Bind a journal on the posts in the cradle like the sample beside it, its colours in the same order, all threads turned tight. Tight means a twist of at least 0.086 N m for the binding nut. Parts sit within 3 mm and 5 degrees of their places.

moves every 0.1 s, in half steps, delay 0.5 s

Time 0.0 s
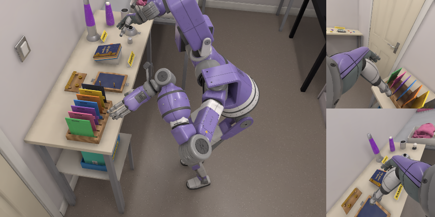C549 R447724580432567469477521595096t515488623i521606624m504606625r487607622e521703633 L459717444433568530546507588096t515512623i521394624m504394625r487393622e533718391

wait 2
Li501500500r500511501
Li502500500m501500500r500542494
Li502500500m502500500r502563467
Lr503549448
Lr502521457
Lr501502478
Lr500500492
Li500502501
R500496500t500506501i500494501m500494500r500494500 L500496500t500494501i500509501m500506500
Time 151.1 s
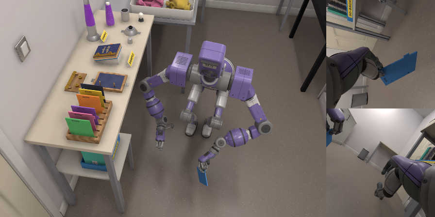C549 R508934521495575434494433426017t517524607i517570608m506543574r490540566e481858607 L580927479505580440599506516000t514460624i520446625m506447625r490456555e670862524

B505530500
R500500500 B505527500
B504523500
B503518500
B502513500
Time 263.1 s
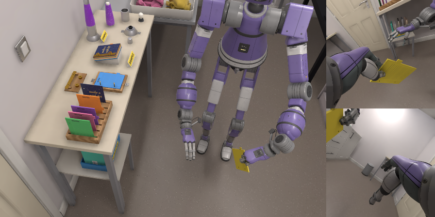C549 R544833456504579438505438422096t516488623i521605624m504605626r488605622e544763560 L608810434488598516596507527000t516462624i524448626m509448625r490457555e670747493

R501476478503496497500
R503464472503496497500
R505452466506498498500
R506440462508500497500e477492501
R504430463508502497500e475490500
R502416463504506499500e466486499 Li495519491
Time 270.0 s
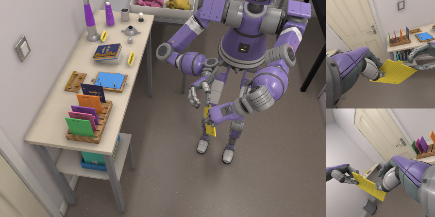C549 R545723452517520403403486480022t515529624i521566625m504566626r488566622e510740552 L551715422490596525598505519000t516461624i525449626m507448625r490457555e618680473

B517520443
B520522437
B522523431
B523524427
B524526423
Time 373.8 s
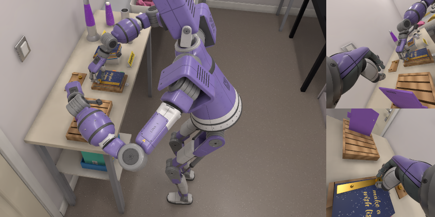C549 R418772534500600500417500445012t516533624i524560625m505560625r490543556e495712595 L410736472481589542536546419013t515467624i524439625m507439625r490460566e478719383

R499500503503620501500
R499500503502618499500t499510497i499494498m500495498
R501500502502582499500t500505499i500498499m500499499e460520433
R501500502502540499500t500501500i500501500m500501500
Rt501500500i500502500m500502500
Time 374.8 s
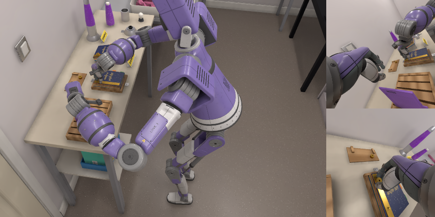C549 R418772534500600500443500582015t516530625i524561625m505560625r490543556e481728572 L410736472482589542536546419013t515467624i524439625m507439625r490460566e478719383

R502500499500376500500t500500501m500503500r500499503
R501500497498378501500t499500500i500501500r500499505e534444556
R500498500498394501500m501502500r500499505
R501496502498408501500t499500500r500499505
R500498500497416499500r500499505
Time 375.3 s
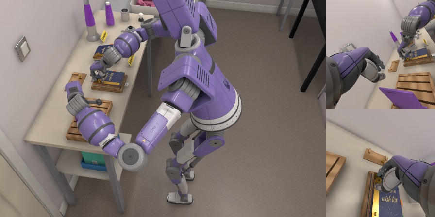C549 R418772535500600501401500511024t516526624i524566625m505564625r490543556e490721588 L410736472481589542536546419013t515467624i524439625m507439625r490460566e478719383

R498498501498420501500r500499504
R497498499498420501500
R499498498498418501500
R499498498498408501500
R499500498500394500500t500501500m500499500
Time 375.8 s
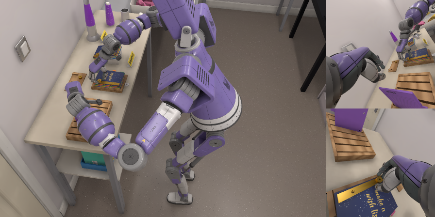C549 R419772535501600501423501436025t515527624i524567625m506567625r490541564e494711595 L410736472481589542536546419013t515467624i524439625m507439625r490460566e478719383

R499500498500386500500t500505500i500496500m500496500e422496415
R499500498500380500500m500496500
R499496498500412500500t500505500i500496500m500495500
R502500499502460499500t500504500i500496500m500495500
R501500502t500500499i500496500m500495500
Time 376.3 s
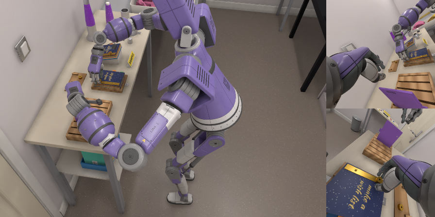C549 R418772535500600500493500400025t515527624i524567625m506567625r490540566e484713586 L410736472481589542536546419013t515467624i524439625m507439625r490460566e478719383

Ri500496500m499500500
Rt500506499i499500500m500498499
R499502503500534500500t501512498i499498499m500496498r500500498
R499502503500580500500t501514497i499497499m500495498r500500497e555508580
R501502502500610500500t501511497i499495498r500500497
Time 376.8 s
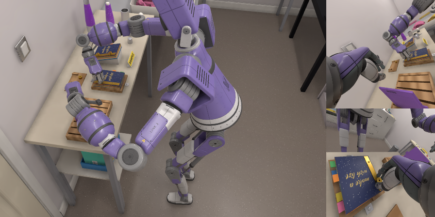C549 R418772534500600499551500414015t515531625i524561625m506561626r490540566e472711570 L409736472482589542536546419013t515467624i524439625m507439625r490460566e478719383

R503502501500618500500t501511497i499493498m500494498r500500497
R503500501498612501500t501512496m500493497r500500497e571488573
R502500499498596501500t501513496i499492497r500500497
R502502499498584501500r500500497
R502502499498582501500r500501497e529500522
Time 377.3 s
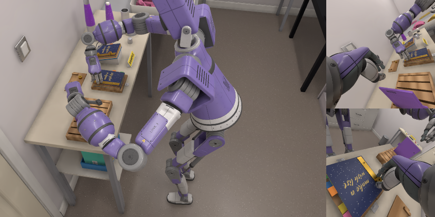C549 R418772534500600501506501400013t515533624i524562626m506561625r490540563e480712583 L410736472482589542536546419013t515467624i524439625m507439625r490460566e478719383

R502500499498580501500
R500502500500580500500
R500502500500588500500t502513496r500501499
R500500500500596500500
R498500501500606500500
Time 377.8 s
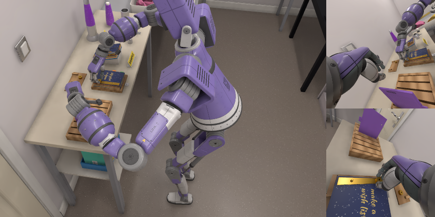C549 R418772534500600500422500437012t515534624i524562625m506560625r490541558e493709595 L410736472482589542536546419013t515467624i524439625m507439625r490460566e478719383

R498500501500616500500r500501499e455542442
R498500501501618502500
R498500501503620501500
R498500501502596499500t501507498i499497499m500497499e454526421
R498500501502556499500t500501500i500501500m500501500
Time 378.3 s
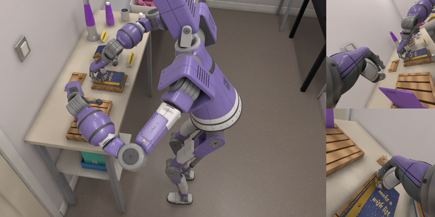C549 R418772534501600499402501517013t515533624i524561625m506560625r490542556e492718591 L410736472482589542536546419013t515467624i524439625m507439625r490460566e478719383

R499500503502520499500t501500500i500502500m500502500
Rt501500500i500503500m500502500
R498500501499474498500t501499499i500503500m500503500
R498502501499428498500t500499499i500503500m500503500
R501502502500394500500t500498499m500504500e548466585
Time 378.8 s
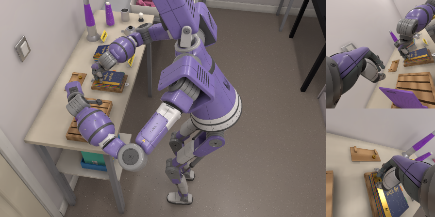C549 R418772534499600499441500581014t515531625i524561625m506560625r490543556e481725573 L409735471481589542536546419013t515467624i524439625m507439625r490460566e478719383

R503500501500380500500t500498500
R502500499500378500500m500501500
R501500497498380501500m500501500r500498504e544450559
R502500499498388501500r500499505
R501496502498402501500i500501500r500499505e506450523
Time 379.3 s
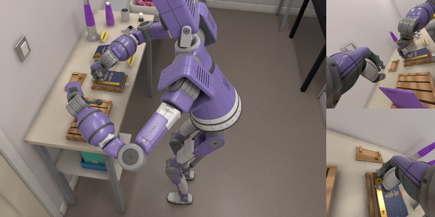C549 R418772535500600500409500541022t515528624i524565625m507565625r490543556e486722583 L410736472482589542536546419013t515467624i524439625m507439625r490460566e478719383

R500500500497416499500r500499506
R496498501498422501500r500499505
R498498501498424501500
R498498501498422501500
R497500499500416500500r500500501
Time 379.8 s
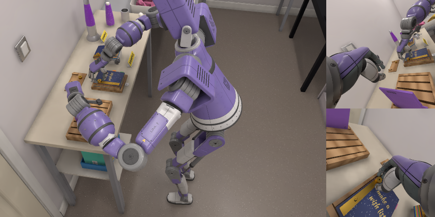C549 R419772534500600501411501454024t515527624i524566625m507566625r490542560e494710596 L410736472481589542536546419013t515467624i524439625m507439625r490460566e478719383

R499500498500404500500
R501500497500390500500t500503500i500499500m500497500
R499500498500380500500t500505500i500497500m500496500
R499500498500390500500i500497501m500496500
R499498498500432500500t500504500i500497501m500501500
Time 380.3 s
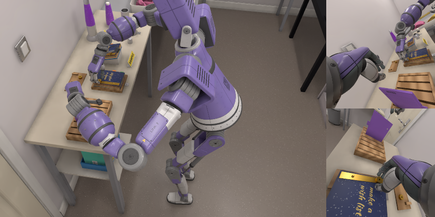C549 R418772535500600501471500404025t515527624i524567625m507566625r490540566e488710591 L410736472481589542536546419013t515467624i524439625m507439625r490460566e478719383

R502498499502476499500t500499500i500496500m500502500
Ri500494500
R501500502i500494500
Ri500494500
R498502501502510499500t500504499i499498499m500499500
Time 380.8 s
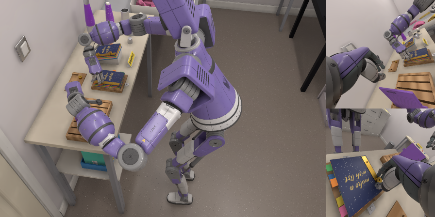C549 R418772534500600499549499413018t515530625i524564626m507563625r490540566e472711571 L409736471482589542536546419013t515467624i524439625m507439625r490460566e478719383

R498502501503552501500t500508498i498497498m500497499r500500497e533504554
R499502503501596502500t500508498
R501500504498618501500t500508498i499494498m500497499r500500497e581502601
R499500503498618501500t501508498i499493498m499496499r500500497
R498500501498606501500t502508498i498492497m499495498r500500497
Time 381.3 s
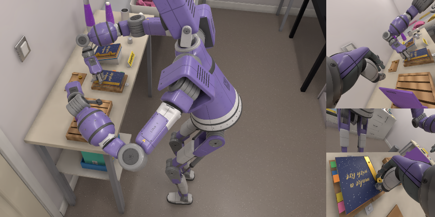C549 R418772534500600500549500413017t515530624i525559626m507565625r490540566e472711571 L410736471481589542536546419013t515467624i524439625m507439625r490460566e478719383

R500500500498590501500t502509498i498491497m500494498r500500497
R498500501498582501500t502510497m500495498r500500497
R499500503499580503500
R501500502501576502500i498492497r500501498
R501500502500580500500t501510497r500501498
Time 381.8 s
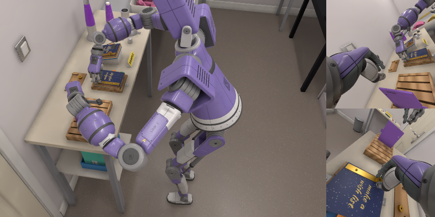C549 R418772534500600501460501408012t515534624i524559626m506563625r490541561e489710592 L410736472481589542536546419013t515467624i524439625m507439625r490460566e478719383

R498500501500590500500
R499500503500600500500r500501499
R497500503501610502500
R497500503501618502500
R497500503501620502500e446540423
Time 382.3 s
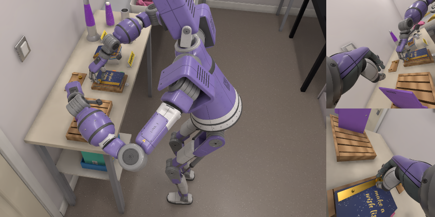C549 R419772534500600500410501457012t515534624i525559625m506562624r490541557e494710596 L409736472482589542536546419013t515467624i524439625m507439625r490460566e478719383

R499498504500618500500t501510497i498493498m500497499r500501500
R501498504502590499500t500505499i499497499m500499500
R501500504502546499500t500501500i500501500m500501500r500499500
R501500504502514499500t500500499i500502500m500502500r500499500
Rt500500499i500502500m500503500
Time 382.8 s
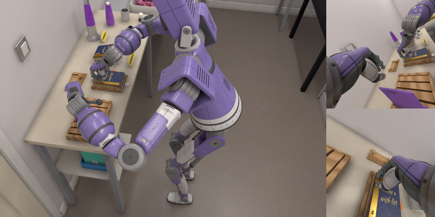C549 R418772534500600499414500551012t515533624i524559625m506561624r490542556e485722583 L410736472481589542536546419013t515467624i524439625m507439625r490460566e478719383

R500502500502466499500t500499499i500502500m500503500
R500502500500418500500t500498500i500503500m500503500e536472568
R501500502500386500500m500501500
R503498501500378500500
R502500499500378500500e552454571
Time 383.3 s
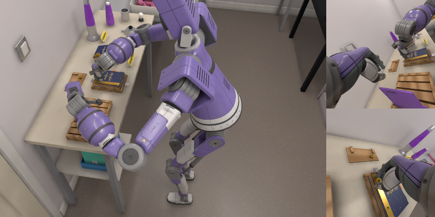C549 R418772534499600500443500582017t515530624i524561625m506563624r490542556e480725573 L410736472481589542536546419013t515467624i524439625m507439625r490460566e478719383

R501500497497380499500i500503500m500501501r500499504
R501498497497390499500r500499505e519446538
R500498500496404501500t500499500r500499505
R498498501496416501500i499501500m500501500r500499505
R498498501498420501500r500499504
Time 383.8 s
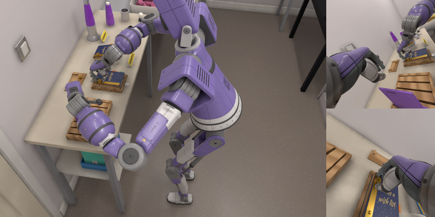C549 R418772535500600501400500505022t515528624i524564625m506565624r490542556e491716591 L410736472481589542536546419013t515467624i524439625m507439625r490460566e478719383

R497496499498422501500r500500503
R497498499498422501500r500500502
R499498498498414501500
R501500497500400500500
R499500498501386502500t500503501i500495500m500496501
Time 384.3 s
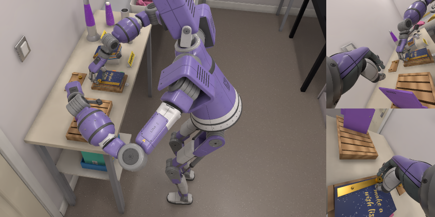C549 R418772535501600501430501429024t515527624i524567625m506566625r490540564e492707595 L410736472481589542536546419013t515467624i524439625m507439625r490460566e478719383

R499500498500382500500
R499498498500398500500t500504500i500495500m500495500
R500498500500444500500t500506500i500495500m500494500
R501500502502482499500i500495500m500494500
Rt500500499i500499500m500494500
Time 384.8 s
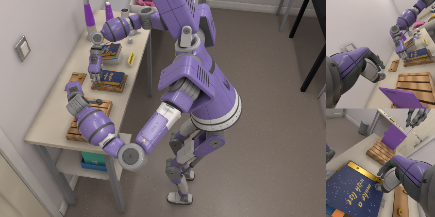C549 R418772535499600500518500402021t515528625i523564626m506565626r490540566e480711583 L409736472481589542536546419013t515467624i524439625m507439625r490460566e478719383

Rt501506498i500497499m500497498
R501502502502518499500t501512496i499495498m500495496r500500497
R499502503503562501500t502517495i499493497m500493495e541502564
R501500502501600502500m500493497r500500497
R501500504500620500500t501514496r500500497
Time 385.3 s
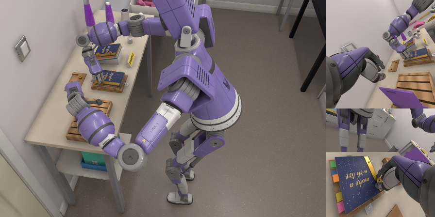C549 R418772534500600499551499414014t515530625i524560626m506559627r490540566e471711570 L410736472481589542536546419013t515467624i524439625m507439625r490460566e478719383

R501500502498616501500i498493498m500492497r500500497e574490580
R501500502498600501500r500500497
R501500502498584501500
R501500502498580501500i498492497r500501497
R501500502498578501500
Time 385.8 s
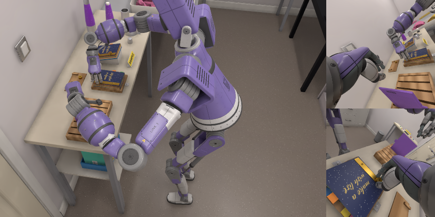C549 R418772534500600501493501400012t515533624i524560625m506560626r490540562e483711586 L410736472482589542536546419013t515467624i524439625m507439625r490460566e478719383

R500500500500578500500
R500502500500580500500r500501499
R501500502501588502500
R501500502501600502500
R499500503500610500500r499501499
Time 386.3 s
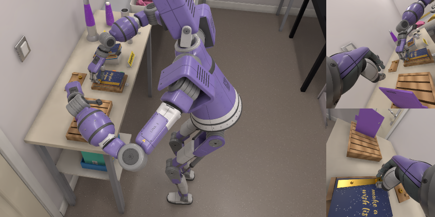C549 R418772534500600500424500435012t515533624i524560625m506560626r490541558e493708596 L409736472482589542536546419013t515467624i524439625m507439625r490460566e478719383

R499500503500616500500
R499500503500620500500
R501500502502618499500t500511496i499493498m500494497e445536413
R501500502502586499500t500505499i500498500m500498499
R501500502503540501500t500501500i500501500m500501500
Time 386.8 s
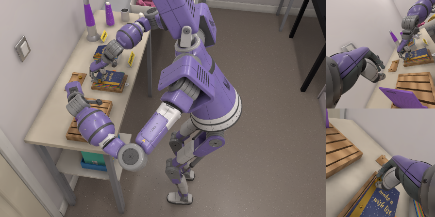C549 R418772534500600499403500524012t516533624i524560625m506559625r490543556e490716590 L410736472482589542536546419013t515467624i524439625m507439625r490460566e478719383

R501500502502512499500t501500500i500502500m500502500
R501500502500500500500t500500499i500503500m500502500
R500500500500460500500t500499499i500503500m500503500
R500500500500414500500t500497500i500504500m500505500r500500501e539472569
R501500502500384500500t499496500i500504500m500505500r501499505
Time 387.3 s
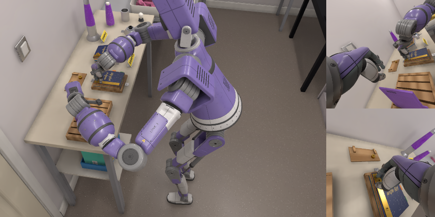C549 R418772534499600499442500582014t516531625i524560625m506559625r489543556e480724574 L409736471482589542536546419013t515467624i524439625m507439625r490460566e478719383

R503500501500376500500m500504500r501497506
R502500499500376500500t499499500r500498507e552454571
R501498497498380501500r500499505
R502498499497396499500e516448535
R500498500498410501500r500500502
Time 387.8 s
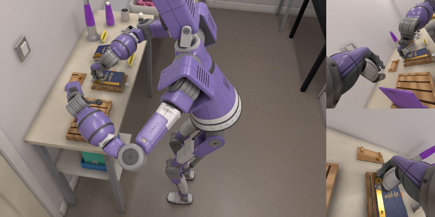C549 R418772535500600500411500545023t516527624i524565625m506565625r490542557e486720584 L409736472481589542536546419013t515467624i524439625m507439625r490460566e478719383

R498498501498420501500t500501500
R498498501498422501500
R498498501498424501500
R497498499498424501500
R499500498498414501500
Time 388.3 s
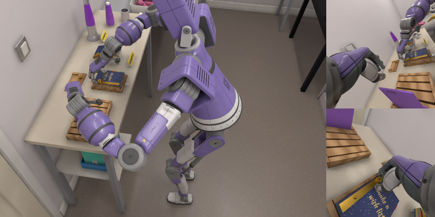C549 R419772534500600501417501445026t515526624i524567625m506567625r490540566e493708596 L410736472482589542536546419013t515467624i524439625m507439625r490460566e478719383

R499500498500398500500
R501500497500386500500t500504500i499495500m500496500
R501500497500380500500t500505500m500495500
R499498498500396500500i500495500m500495500
R499498498500440500500t499504500i500495500m500495500
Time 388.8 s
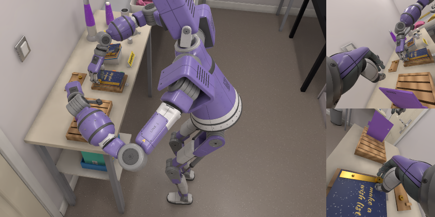C549 R418772535500600500466500406025t515527624i524567625m506567625r490540566e487709591 L410736472481589542536546419013t515467624i524439625m507439625r490460566e478719383

Rt499500500i500495500m500495500
Ri500499500m500495500
Rt501506498i499497499m500498499
R499502503502518499500t502513497i499495498m500496498r500500498
R499502503502562499500t502515496i499494498m499495497r500500497e540500562
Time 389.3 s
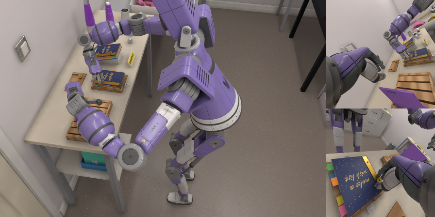C549 R418772534500600498550499413016t515530625i524561626m506561625r490540566e471710571 L409736471482589542536546419013t515467624i524439625m507439625r490460566e478719383

R501502502502602499500i499493498m499494497r500500497
R501500504500616500500t501514496i498492497m499493497r500500497
R501500502498614501500r500500497e574490580
R500500500499600503500r500500497
R501500502499586503500r500501497
